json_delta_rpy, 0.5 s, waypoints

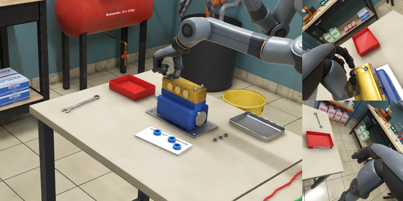R 480 -174 263, 0 0 -100, 100 0 0, 96, tips 17 -13 122, 29 106 123, 6 107 125, -18 107 121. L 590 188 141, -1 0 -100, -81 59 1, 8, tips 17 -29 107, 26 -64 109, 6 -43 73, -13 -41 65. Base. Camera 634 1745 787, 0 -90 -43, -100 -3 5

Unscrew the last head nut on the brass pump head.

{"right": {"position": {"x": 0.3, "y": -0.4, "z": -0.2}}, "left": {"position": {"x": 1.9, "y": -2.4, "z": 2.2}, "rotation": {"roll": -0.4, "pitch": -0.5, "yaw": -56.3}, "grip": 0.01, "thumb": {"thumb_x": 0.8, "thumb_y": -5.0, "thumb_z": 0.9}, "index": {"index_x": -1.2, "index_y": 7.5, "index_z": 0.1}, "middle": {"middle_x": 0.0, "middle_y": 0.0, "middle_z": 1.6}, "ring": {"ring_x": 0.0, "ring_y": 0.0, "ring_z": 0.4}}, "base": {"forward": 0.0, "left": 0.1, "turn_left": 0.0}}
